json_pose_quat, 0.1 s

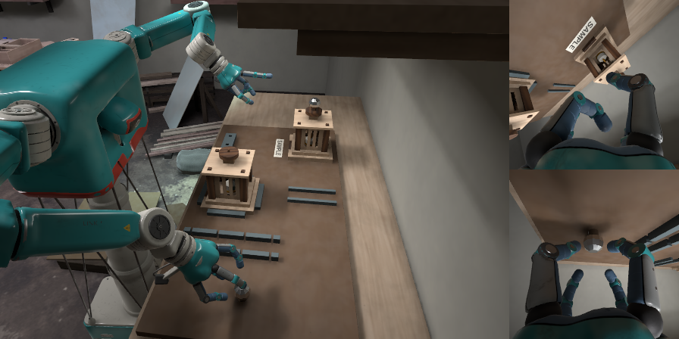R 451 -409 85, 61 11 -78, 42 79 44, 54, tips 0 -34 123, 33 0 123, 0 33 123, -34 0 123. L 472 191 217, 70 -6 -71, 9 100 1, 50, tips 0 32 123, -17 0 79, 0 -32 123, -93 0 111. Camera 519 -827 671, -3 81 -59, 100 3 -1
{"right": {"position": [0.451, -0.409, 0.085], "rotation": [0.291, 0.285, 0.900, 0.154], "gripper": 0.054, "thumb": [0.000, -0.034, 0.123], "index": [0.033, 0.000, 0.123], "middle": [0.000, 0.033, 0.123], "ring": [-0.034, 0.000, 0.123]}, "left": {"position": [0.472, 0.191, 0.217], "rotation": [0.381, 0.041, 0.923, -0.014], "gripper": 0.050, "thumb": [0.000, 0.032, 0.123], "index": [-0.017, 0.000, 0.079], "middle": [0.000, -0.032, 0.123], "ring": [-0.093, 0.000, 0.111]}}

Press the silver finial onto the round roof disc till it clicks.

{"right": {"position": [0.459, -0.408, 0.071], "gripper": 0.045, "thumb": [0.000, -0.029, 0.123], "index": [0.028, 0.000, 0.123], "middle": [0.000, 0.028, 0.123], "ring": [-0.029, 0.000, 0.123]}, "left": {"middle": [0.000, -0.032, 0.124], "ring": [-0.095, 0.000, 0.109]}}
